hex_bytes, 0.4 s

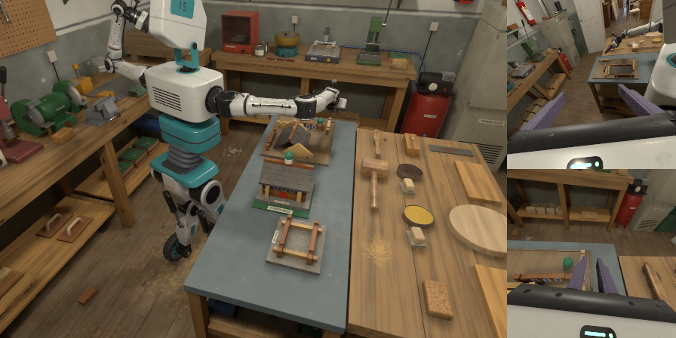R 442 746 1564, 31 65 69, 91 0 -41, 24. L -404 395 1668, 86 50 11, 6 12 -99, 128. Base. Camera 881, 0 59 81, 100 -1 0

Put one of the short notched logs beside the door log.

7FA70DA3A90882370BCF1800800800800800800000800800800
